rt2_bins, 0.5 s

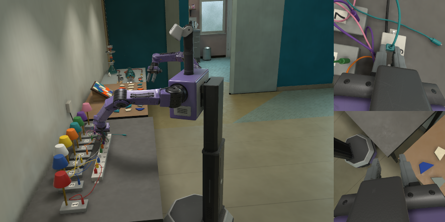R 532 -468 1116, 6 64 -77, 99 -15 -5, 41. L 643 126 879, 28 -59 -76, -90 -43 0, 16. Base. Camera -474 1724 1757, 34 -87 -36, -93 -35 -4

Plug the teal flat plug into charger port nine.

0 128 128 128 128 128 128 145 127 128 113 128 128 128 255 128 128 128
